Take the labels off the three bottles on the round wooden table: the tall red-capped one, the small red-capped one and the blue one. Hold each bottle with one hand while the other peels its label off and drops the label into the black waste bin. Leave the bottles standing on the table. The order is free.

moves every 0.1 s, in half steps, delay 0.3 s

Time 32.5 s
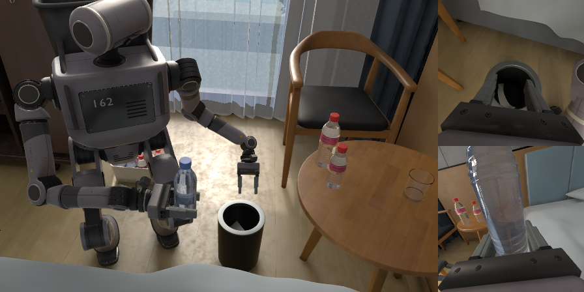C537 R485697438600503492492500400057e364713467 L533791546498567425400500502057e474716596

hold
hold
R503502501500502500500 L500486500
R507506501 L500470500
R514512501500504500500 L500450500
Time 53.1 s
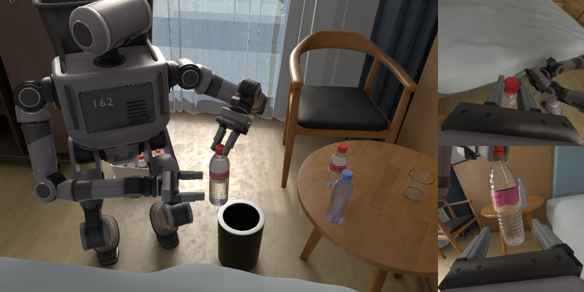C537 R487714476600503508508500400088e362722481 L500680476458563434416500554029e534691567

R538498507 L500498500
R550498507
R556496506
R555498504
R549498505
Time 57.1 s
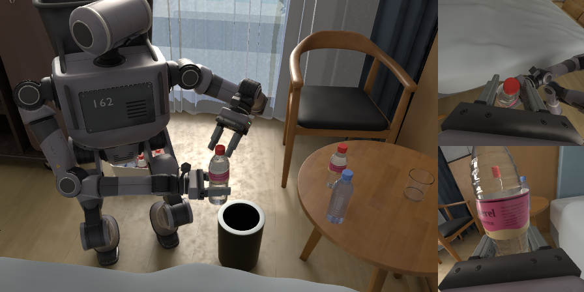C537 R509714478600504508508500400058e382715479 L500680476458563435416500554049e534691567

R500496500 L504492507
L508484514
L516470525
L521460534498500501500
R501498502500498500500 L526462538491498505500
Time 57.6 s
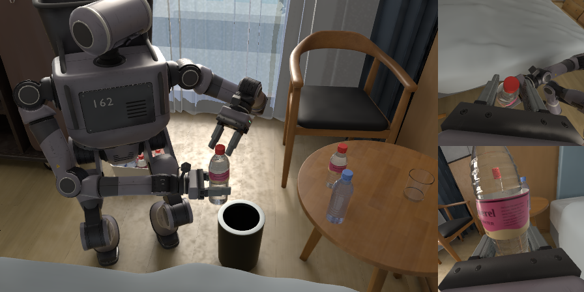C537 R509714478600503508508500400058e382715479 L500679477458563435416500554049e535690568

R501498502500494500500 L528472539484498509500
R499498503500492500500e501478465 L527488537478498514500
R498500501498492501500e502482474 L526506534473496517484
R498500501498492501500e501492490 L523526529471496518500
R501498497500494500500e503500501 L518542524469496519500
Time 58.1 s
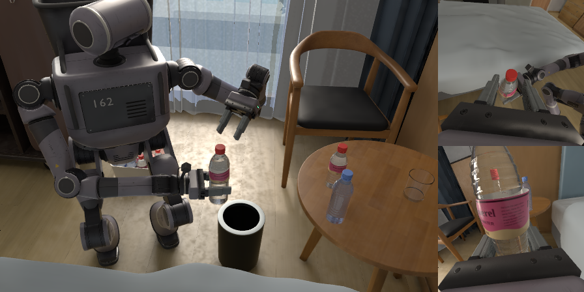C537 R509714479599503511511501401058e382712474 L507671487455553428415500553049e528699571

L513560516468494517500
L509574509468494517500
L504582500470496516500e375550493
L502584495472496515500e389536486
L496574489477498513500e415522483
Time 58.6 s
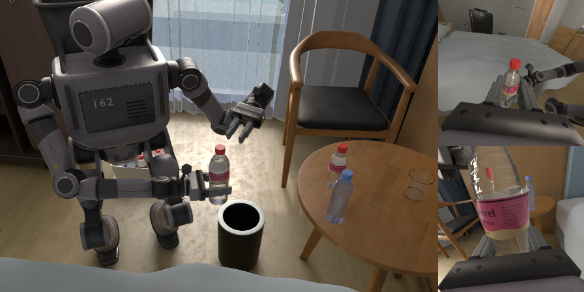C537 R509714479599503516516500401058e382711474 L512684493452521415413500549033e498721574

L493560483484498509500
L490536482491498505500
L493516488
L496504493500500500500
hold
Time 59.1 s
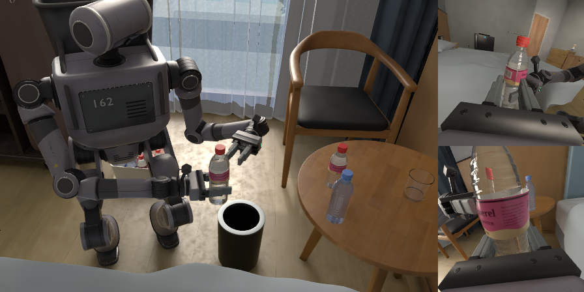C537 R509714479599503516516500401058e382711474 L511702490453500411411500547033e477727570

hold
hold
hold
hold
hold
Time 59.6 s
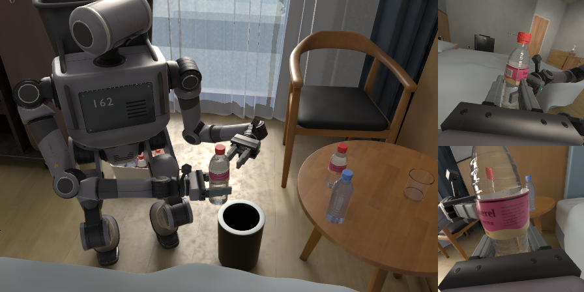C537 R509714479599503516516500401058e382711474 L511702489453500412412500547033e476727569

R500496500
hold
R500498500
hold
hold
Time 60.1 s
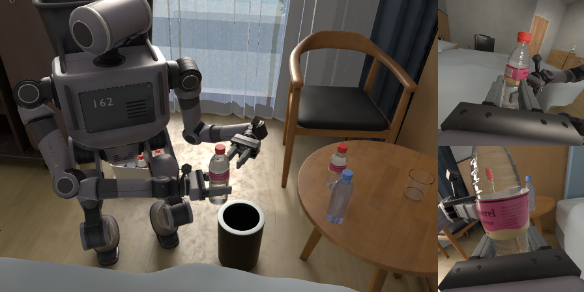C537 R509713479599503516516500401058e382711473 L511702489453500411411500547033e476727569

L498498496
L497498495
L496496493
L494496494
L493496492
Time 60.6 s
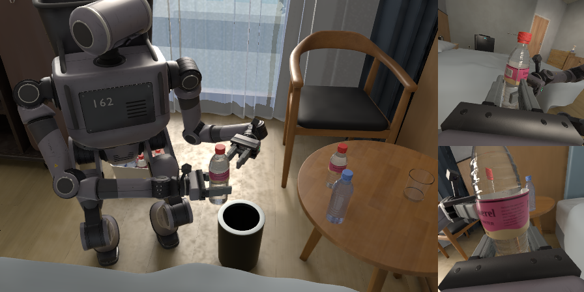C537 R508714479599503516516500401058e382711473 L510702489453500411411500547033e476727569

L493496492
L494496494
L496496493
L496496493
L496496493
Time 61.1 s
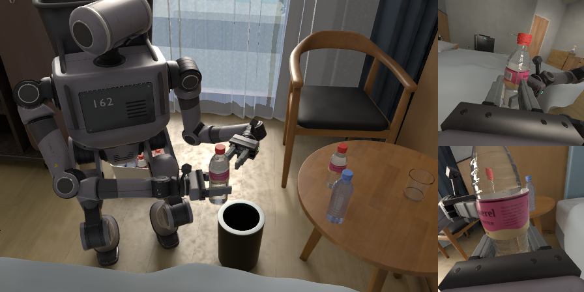C537 R509714479599503516516500401058e382711473 L509701487453500412412500547033e476727568

L494498494
L497498495
L497500495
L497500495
L497500495
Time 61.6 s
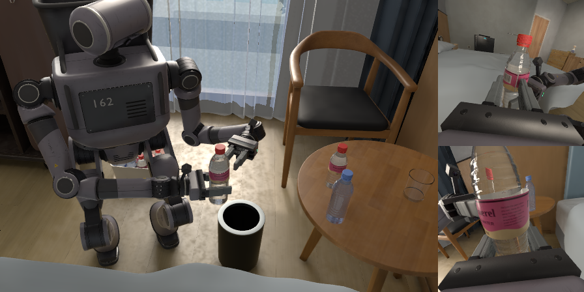C537 R509714479599503516516500401058e382711473 L508700485453500411411500547033e476728567

L497500495
L495500496
L495500496
L497500495
L497500495
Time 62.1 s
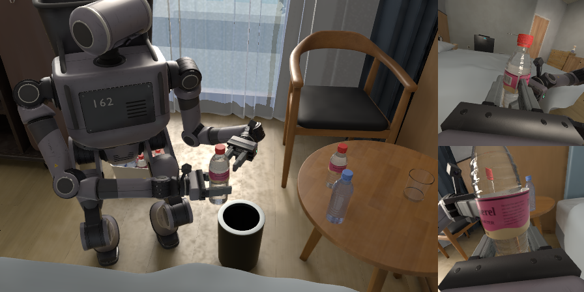C537 R509714479599503516516500401058e382711473 L507700483453500412412500547033e476728567

R500500500 L500500500
hold
hold
hold
hold
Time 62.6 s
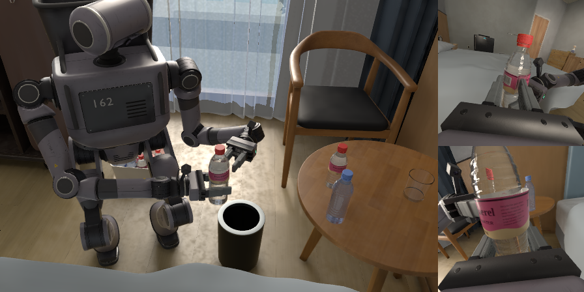C537 R508714479599503516516501401058e382711474 L507700483453500412412500547033e475728567

hold
hold
hold
L500498500500500500466
hold
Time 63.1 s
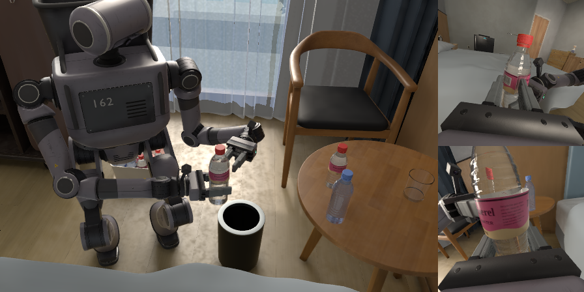C537 R508714479599503516516500401058e382711474 L507700483453500412412500547033e475728567

hold
L499500498
hold
hold
L500500500
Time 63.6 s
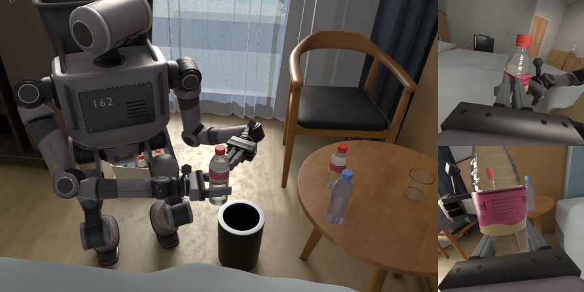C537 R508714479599503515515500401058e382711474 L507700483453500412412500547001e476728567

L501500506
L501498511
L500496512
L498496513
L499494514
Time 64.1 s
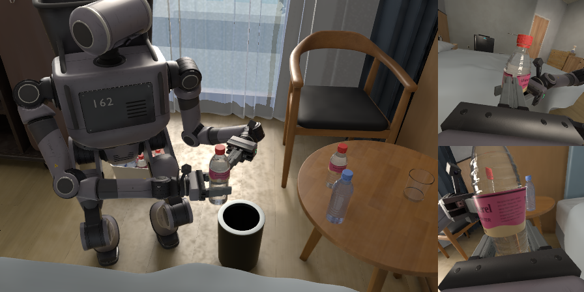C537 R508714479599503516516500401058e382711474 L507700484453500412412500547001e475728567

L499494514
L499496514
L499496514
hold
hold
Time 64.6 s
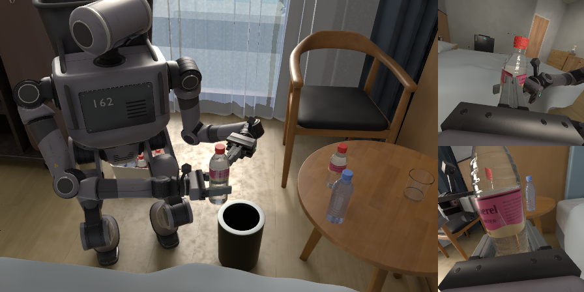C537 R508713479599503516516500401058e382711474 L507699488453500411411500546001e475727570

R500498500
hold
L501498502
L502490504
L504480507
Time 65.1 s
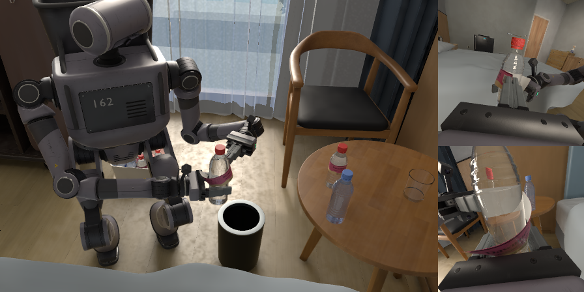C537 R508714479599503516516500401058e382711474 L507699489453500412412500547001e475727570

L508464514
L510454522
L514452529
L518456536
L522468545
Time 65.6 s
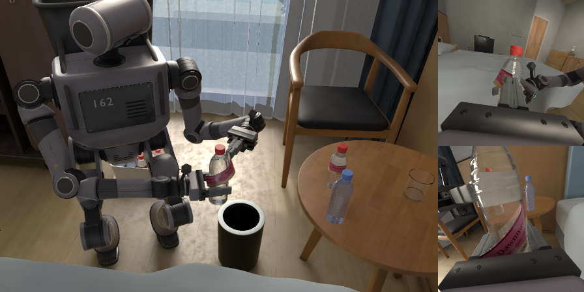C537 R508714479599503516516500401058e382711474 L509690492454500411411500546001e479726571

L527484554
L528506555504498498500
L524528553508494498500
L521556550514490497500e471494530
L519578547520488496500e459494529
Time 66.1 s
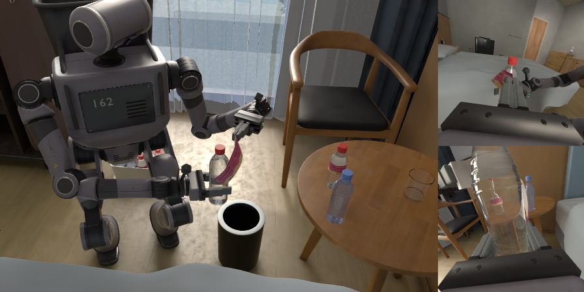C537 R508714479599503516516500401058e382711474 L515686504454501411411500546001e484724577

L516592546524486494500e456492531
L514596547526484493500e456490531
L514598547526484493500e455490527
L517598548526484493500e460490522
L517598548526484493500e462490519
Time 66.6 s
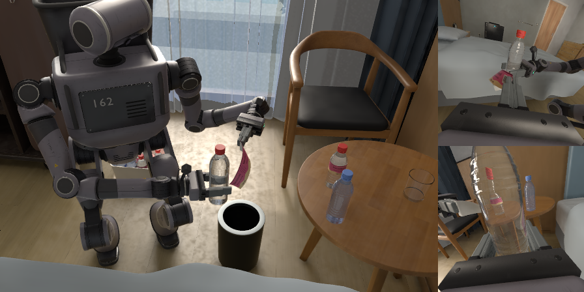C537 R508714479599503516516500401058e382711474 L520709519467522408406496533001e474722586

L515598549526484493500e466490517
L515598549527484494500e468490513
L515596549527484494500e473492508
L515596549526484493500e473492506
L515596549526484493500e477494504
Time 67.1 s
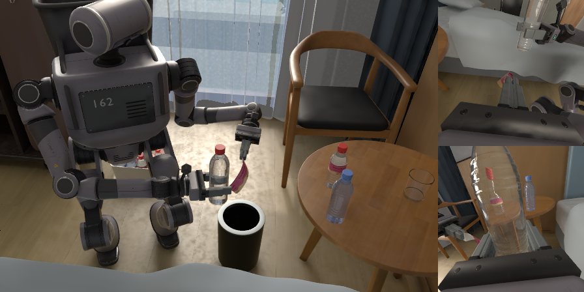C537 R508714479599503516516500401058e382711473 L524733531480543412402496520001e464719590

L515590549526484493500e482496501
L513582545522486495500e486498499
L511562533516490496500e492500498
L506540519511494496500
L503518510
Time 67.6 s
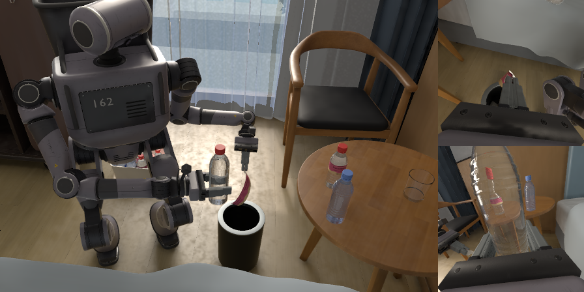C537 R508714479599503516516500401058e382711474 L528758544495562422400499505001e459718591

hold
L502498499500498500500
hold
hold
hold
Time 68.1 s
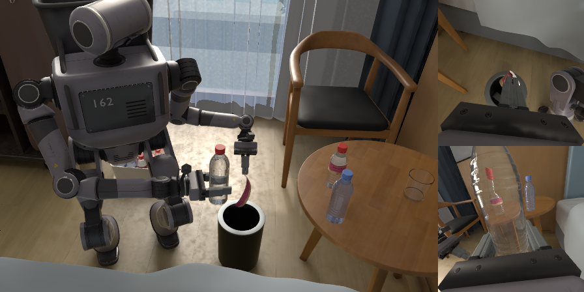C537 R508714479599503516516500401058e382711474 L529763546499566425400500502001e458718591

hold
hold
hold
hold
hold
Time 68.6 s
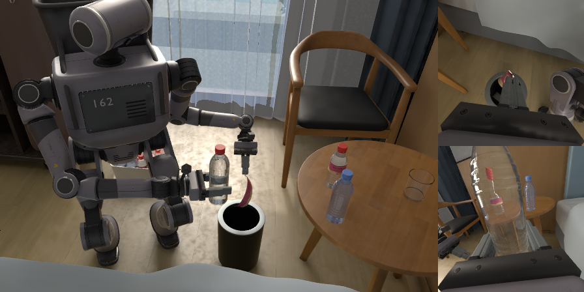C537 R508714479599503516516500401058e382711474 L529763546499566425400500502001e458718591

hold
hold
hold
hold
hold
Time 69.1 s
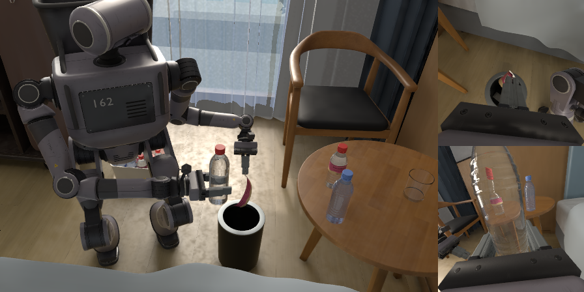C537 R508714479599503516516500401058e382711474 L529763546499566425400500502001e458718591

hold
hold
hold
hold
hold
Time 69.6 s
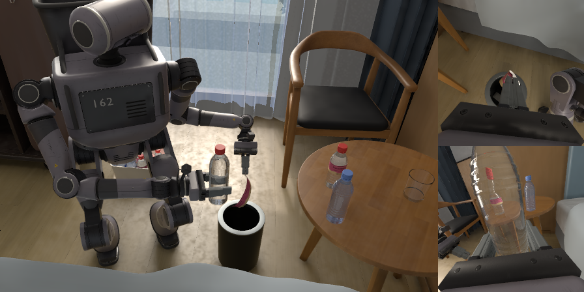C537 R508714479599503516516500401058e382711474 L529763546499566425400500502001e458718591

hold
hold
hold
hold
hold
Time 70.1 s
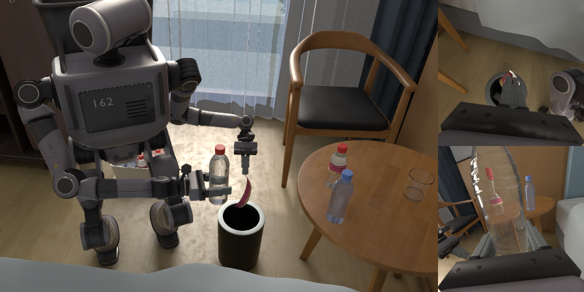C537 R508714479599503516516500401058e382711474 L529763546499566425400500502001e458718591

L500510500
L503524501
L506542499
L507558501
L510568501
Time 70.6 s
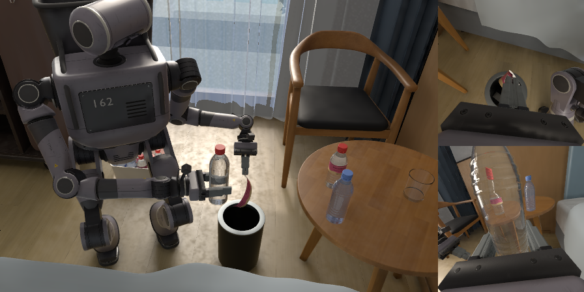C537 R508714479599503516516500401058e382711474 L529767546499566425400500502001e458718590

L509570500e525514479
L509570500e526514477
L509564500e526512481
L507548501e521508488
L504530500e514504492
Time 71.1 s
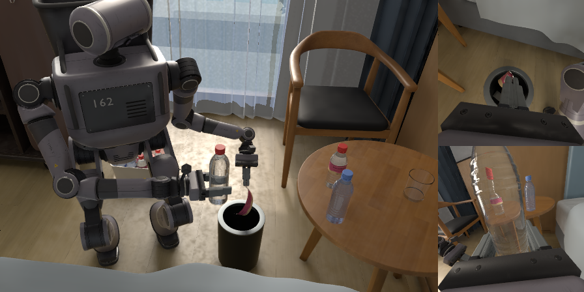C537 R508714479599503516516500401058e382711474 L531785546498566425400500502001e464721586

Le506502494
L500504500502500499540
L499500503500500500540
L498500501500500500540
L500500500500500500540
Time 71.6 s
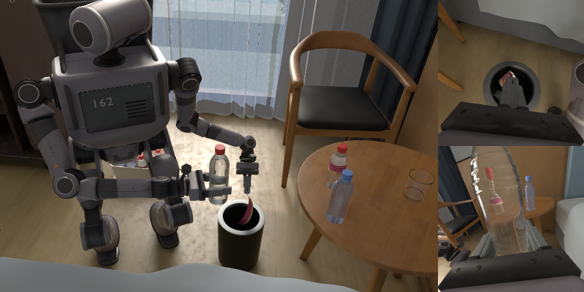C537 R508714479599503516516500401058e382711474 L532791546499567425400500502001e468723584

L500500500500500500540
L500498500500500500516
hold
L500500500
hold
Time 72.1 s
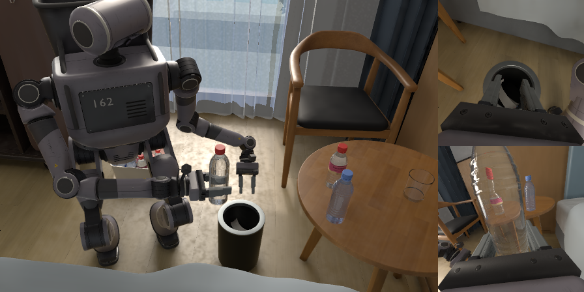C537 R508714479599503516516500401058e382711474 L532790546499566425400500502041e468723584

hold
hold
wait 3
L500486500
L500470500
L498448501
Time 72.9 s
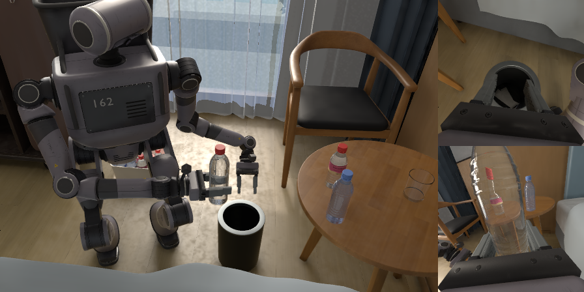C537 R508714479599503516516500401058e382711474 L532791546499566425400500502057e468723584

L497430499
L496412493500502500500e477490517
L493400483498506501500e484490516
L489398472498510501500e493490516
L486400462498514501500e501492513
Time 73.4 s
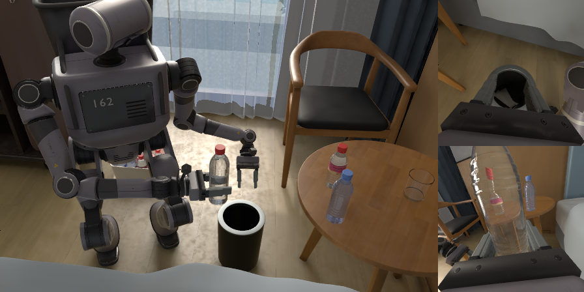C537 R508714479599503516516500401058e382711474 L532775546498567426400500503057e463720588

L481402453498516501500e510496510
L478404448496518502500e520500507
L477406446496518502500e530502504
L479406445496518502500e539502501
L479406445498518501500e549498502
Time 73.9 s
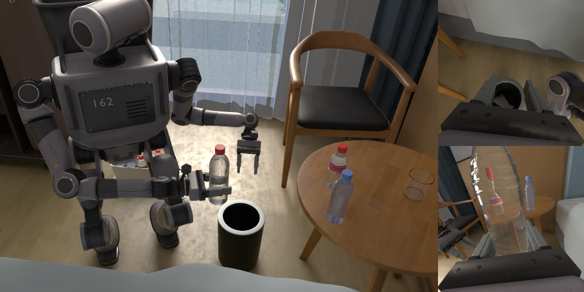C537 R508714479599503516516500401058e382711474 L528748535489566426401500515057e464719591

L479406445497518499500e565486519
L477408446496518500500e575486516
L476408449496518502500e586480512
L478406448496518502500e597472506
L478406448498518501500e602472490
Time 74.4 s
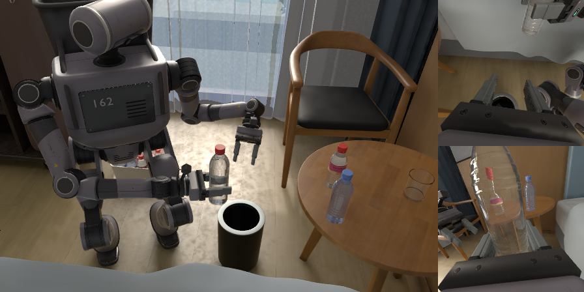C537 R508714479599503516516500401058e382711473 L523725522478565427404500529057e479717594

L478406448498518501500e604474470
L480406447496518502500
L480406447496518502500
L478406448498518501500
L479406450497518499500
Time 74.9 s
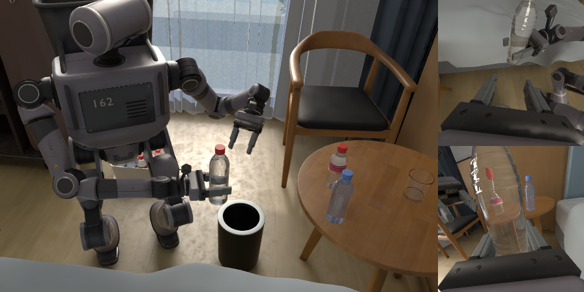C537 R508714479599503516516500401058e382711474 L516697506463563432412499547057e507709590

L482408451496516502500
L484418454496514502500
L485430460498514501500
L489450472497510499500
L493468483497506499500
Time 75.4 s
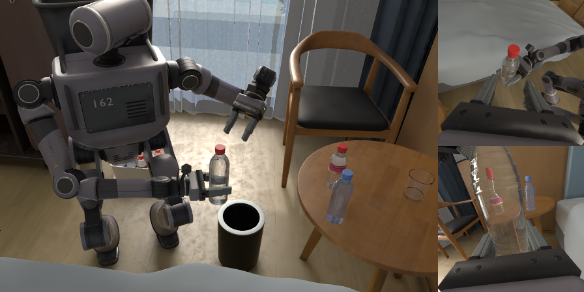C537 R508714479599503516516500401058e382711474 L511673492453562437420500560057e532690577

L495484491
L498494496
hold
hold
L495508496
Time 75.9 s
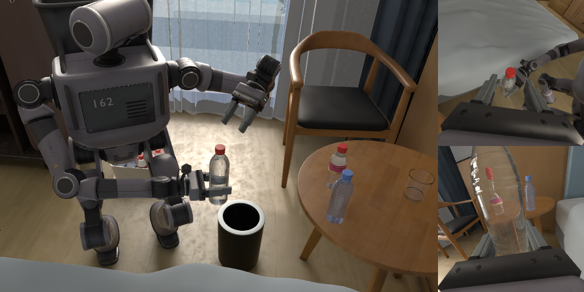C537 R508714479599503516516500401058e382711474 L509665488449562440424500565057e538679575

L489516488
L479526478
L472536470
L470538466
L472536470e505482502
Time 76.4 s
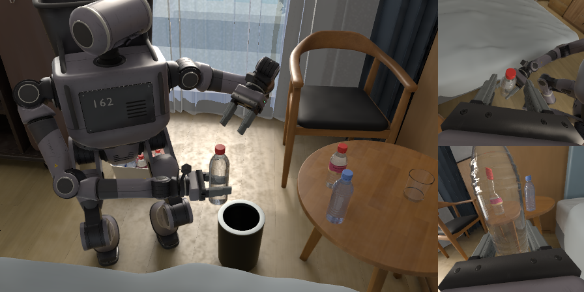C537 R508714479599503516516500401058e382711474 L508667486449561439424501564057e538679575

L477530474
L481526478
L486518483
L490512490
hold
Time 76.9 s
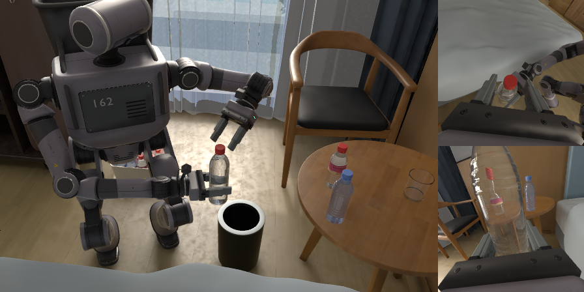C537 R508714479599503516516500401058e382711474 L500677477449562440424501565057e540675574

hold
hold
L500500500501500502465
hold
hold
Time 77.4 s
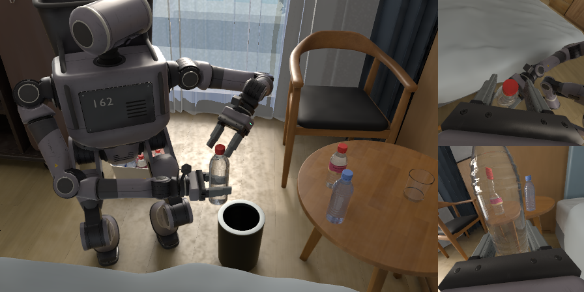C537 R508714479599503516516500401058e382711474 L499679476450562439424501565057e540673574

hold
hold
hold
hold
hold
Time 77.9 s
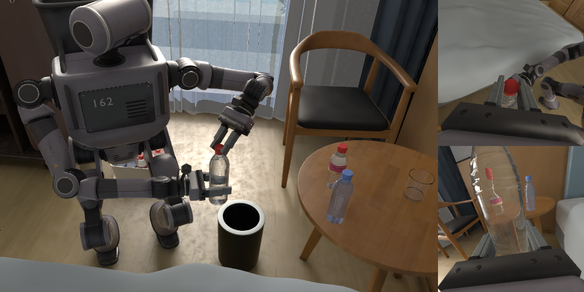C537 R508714479599503516516500401058e382711474 L499679476449561440424500565029e540673574

hold
hold
R500498500500500500530
hold
hold
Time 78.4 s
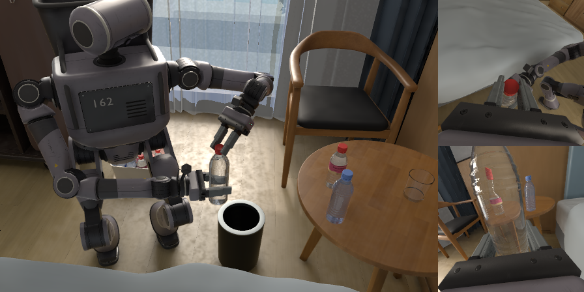C537 R508714479599503516516500401058e382711474 L499679476449561440424500565029e540673574

hold
hold
hold
hold
hold
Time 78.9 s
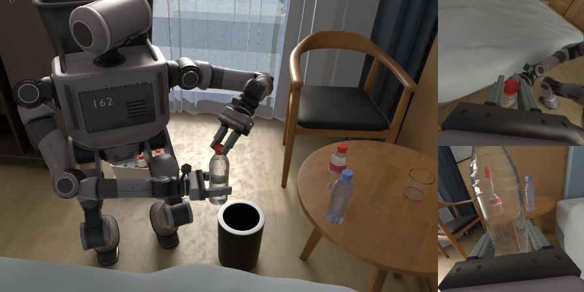C537 R509713479599503516516500401088e382711474 L499679476449562440424500565029e540673574

hold
hold
R493502499
R480500497
R462498493
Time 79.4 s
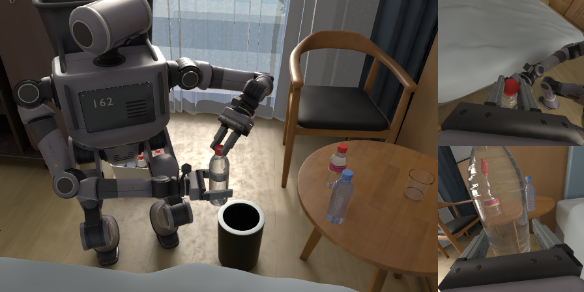C537 R508713479599503516516500401088e382711474 L499679476449562440424500565029e540673574

R442496491e442504470
R428496489e429514482 L505496502498498501500
R423496490 L516496507498494501500
R435496490 L529496516500490500500
R456498495 L547494522500484500500
